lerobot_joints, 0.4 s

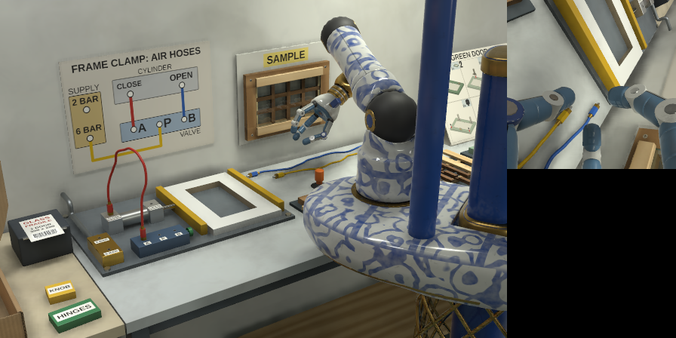R joints 43 66 -33 71 67 101 -91, 436 -327 940, 39 71 -58, 90 -17 40, 35, tips 0 -25 146, 22 12 147, -22 13 147. Torso joints 583. Base. Camera -359 1292 1587, 47 -80 -38, -87 -50 -2
{"j1.pos": 43.1, "j2.pos": 65.8, "j3.pos": -33.0, "j4.pos": 71.0, "j5.pos": 67.2, "j6.pos": 101.0, "j7.pos": -90.7, "grip.pos": 25, "thumb_x.pos": 0.0, "thumb_y.pos": -25.4, "thumb_z.pos": 146.3, "index_x.pos": 22.2, "index_y.pos": 12.5, "index_z.pos": 146.8, "middle_x.pos": -22.3, "middle_y.pos": 13.3, "middle_z.pos": 146.6, "t1.pos": 582.8, "forward.pos": 0.0, "left.pos": 0.0, "turn_left.pos": 0.0}

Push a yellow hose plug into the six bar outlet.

{"j1.pos": 46.2, "j2.pos": 73.7, "j3.pos": -30.6, "j4.pos": 56.0, "j5.pos": 69.3, "j6.pos": 101.8, "j7.pos": -83.7, "grip.pos": 25, "thumb_x.pos": 0.0, "thumb_y.pos": -25.9, "thumb_z.pos": 146.3, "index_x.pos": 22.2, "index_y.pos": 12.4, "index_z.pos": 146.8, "middle_x.pos": -22.3, "middle_y.pos": 13.4, "middle_z.pos": 146.6, "t1.pos": 582.8, "forward.pos": 0.0, "left.pos": 0.1, "turn_left.pos": 0.0}
